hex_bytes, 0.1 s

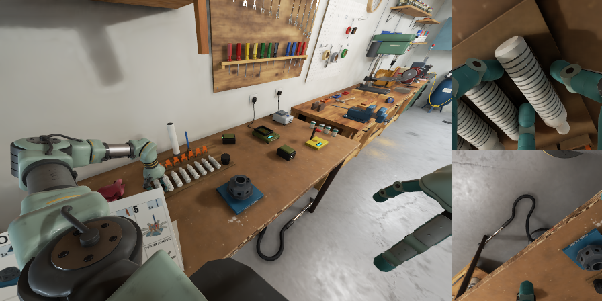R 302 256 109, 0 100 0, -79 0 62, 142, tips 0 -82 147, 71 41 147, -71 41 147. L -333 601 506, 0 100 0, -81 0 -58, 51, tips 0 33 147, 29 -17 147, -29 -17 147. Base. Head 38 36. Camera 630, 0 59 81, 100 0 0

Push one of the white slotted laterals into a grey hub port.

800800800800800800000800800800800800800800800800800800800800800800ADB8007BD7FF7C881B7FF83881B7FF800800800800800
